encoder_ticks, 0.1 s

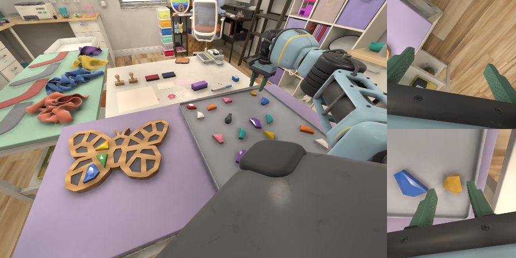R joints 118 70 -80 38 -95 92 -114, 468 -739 57, 1 1 -100, 99 -13 1, 47. L joints 15 126 40 110 128 -94 39, 414 335 286, 0 0 -100, 0 100 0, 110. Torso joints 330. Base. Head -43 46. Camera 198 -55 431, 51 -47 -72, -68 -73 0
3389,2842,1135,2486,971,3094,752,47,2218,3481,2503,3298,3507,984,2493,110,330,0,0,2048,1560,2570

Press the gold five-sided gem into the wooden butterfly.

3385,2842,1135,2487,972,3091,753,47,2218,3481,2503,3298,3507,984,2494,110,330,0,0,2048,1561,2570
